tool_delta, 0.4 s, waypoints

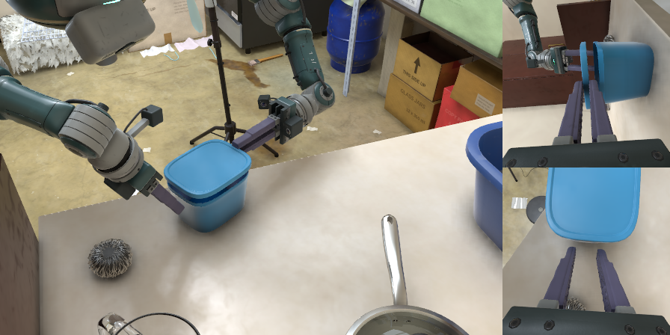R -146 586 619, 32 88 34, 73 0 -69, 30. L -29 565 740, -70 0 -71, 0 100 1, 9. Camera 667, -1 64 77, 100 1 0

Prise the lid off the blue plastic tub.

R508500480500500500500 L500494500500500500491
